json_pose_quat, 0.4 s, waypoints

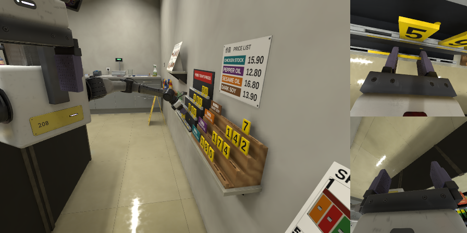R 518 -294 421, 0 0 -100, 0 -100 0, 94. L 366 739 96, 57 36 -74, 53 -85 0, 45. Base. Camera 757 -416 454, -35 88 -31, 93 38 2
{"right": {"position": [0.518, -0.294, 0.421], "rotation": [0.000, -1.000, 0.000, 0.000], "gripper": 0.094}, "left": {"position": [0.366, 0.739, 0.096], "rotation": [0.101, -0.897, -0.258, -0.345], "gripper": 0.045}, "base": [0.000, 0.000, 0.000]}

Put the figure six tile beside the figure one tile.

{"left": {"position": [0.366, 0.739, 0.079], "rotation": [0.099, -0.898, -0.254, -0.345], "gripper": 0.035}}
